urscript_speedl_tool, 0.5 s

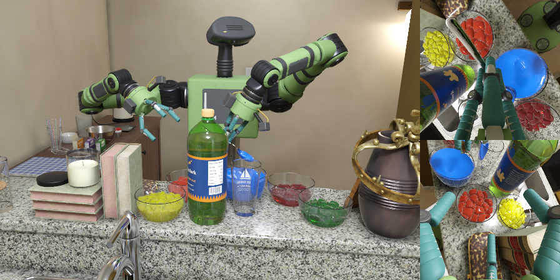R -130 269 1126, 70 54 -47, 2 -67 -74, 102. L 49 305 1114, -47 87 12, 30 3 95, 13. Camera 491, 0 27 96, 100 -1 0

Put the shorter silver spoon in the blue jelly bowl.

speedl(in_tool([0.000, 0.000, 0.000, 0.00, 0.00, 0.00]), a=5) # right
rq_move(1) # right
speedl(in_tool([0.019, 0.063, 0.088, -0.14, -0.35, 0.10]), a=5) # left
rq_move(255) # left
